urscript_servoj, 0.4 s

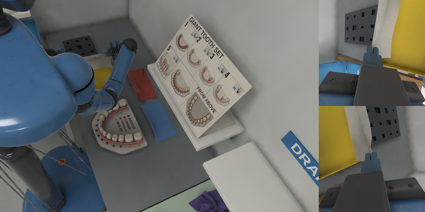R joints -22 30 78 41 -89 -126, 571 134 169, 0 70 -72, 44 64 63, 3. L joints -9 -25 143 -23 -80 -37, 397 252 171, 63 29 -72, -43 -64 -63, 2. Torso joints 674. Base. Camera -205 -684 1252, 51 28 -81, 61 -79 10
servoj([-0.3759, 0.5298, 1.3639, 0.7081, -1.5561, -2.2006]) # right
rq_move(248) # right
servoj([-0.1558, -0.4354, 2.5012, -0.3980, -1.4013, -0.6378]) # left
rq_move(248) # left
set_torso([0.674])
set_base([0.000, 0.000, 0.0000])

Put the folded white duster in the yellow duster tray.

servoj([-0.4333, 0.6324, 1.1684, 0.7184, -1.5351, -2.3029]) # right
rq_move(242) # right
servoj([-0.1489, -0.4580, 2.4958, -0.4564, -1.4276, -0.5299]) # left
rq_move(245) # left
